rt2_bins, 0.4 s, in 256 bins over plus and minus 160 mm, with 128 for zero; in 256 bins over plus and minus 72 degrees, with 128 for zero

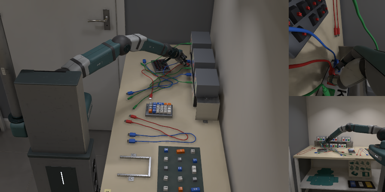R 664 -579 37, 2 -68 -74, 100 -5 7, 3, tips 18 34 124, 16 58 126, 7 45 63. Base. Camera -1203 -419 1184, 80 4 -60, 5 -100 0

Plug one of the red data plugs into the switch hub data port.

0 126 123 128 128 128 128 255 128 128 128 129 127 127 128 128 128 128 128 128
